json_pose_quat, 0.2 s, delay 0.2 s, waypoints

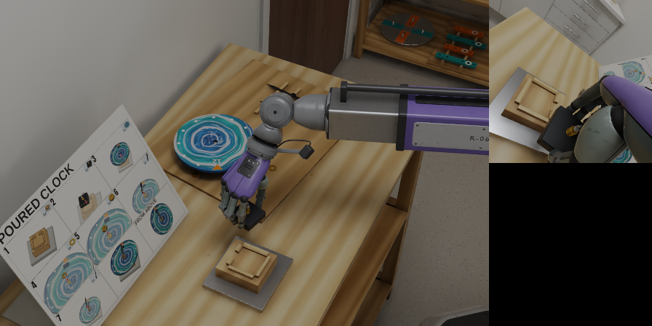R 673 163 116, 0 -1 -100, 39 92 -1, 51, tips 16 14 122, 21 79 123, 4 79 123, -13 79 119, -28 74 108. Base. Camera 390 1247 1369, 18 -69 -70, -96 -27 1
{"arm": {"position": [0.673, 0.163, 0.116], "rotation": [0.003, 0.201, 0.980, -0.003], "gripper": 0.051, "thumb": [0.016, 0.014, 0.122], "index": [0.021, 0.079, 0.123], "middle": [0.004, 0.079, 0.123], "ring": [-0.013, 0.079, 0.119], "little": [-0.028, 0.074, 0.108]}, "base": [0.000, 0.000, 0.000]}

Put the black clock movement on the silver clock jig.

{"arm": {"position": [0.650, 0.236, 0.098], "rotation": [0.002, 0.084, 0.996, -0.001], "gripper": 0.036, "thumb": [0.014, 0.036, 0.117], "index": [0.020, 0.065, 0.121], "middle": [0.004, 0.070, 0.121], "ring": [-0.012, 0.075, 0.119], "little": [-0.028, 0.075, 0.108]}}
